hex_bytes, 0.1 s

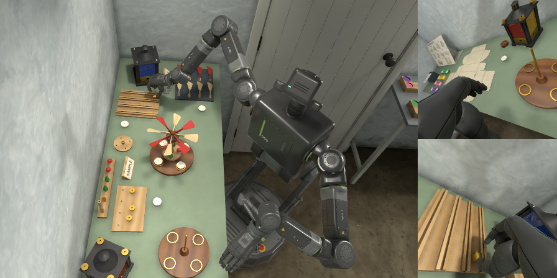R -136 1462 1309, -15 98 8, -91 -17 37, 16, tips 15 25 124, 15 68 125, 6 44 74, -10 40 66, -21 39 60. L 222 1304 433, 0 100 0, 74 0 67, 96, tips 15 12 123, 21 -106 124, 4 -106 125, -13 -107 122, -28 -104 102. Base. Camera 1521, 8 81 57, 99 -10 0

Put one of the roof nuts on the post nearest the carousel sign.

7FC80A801821794741D40800800800800800800800800800800800800800800800800800800800800800000800800800800800800800800800800800800800800800800800800
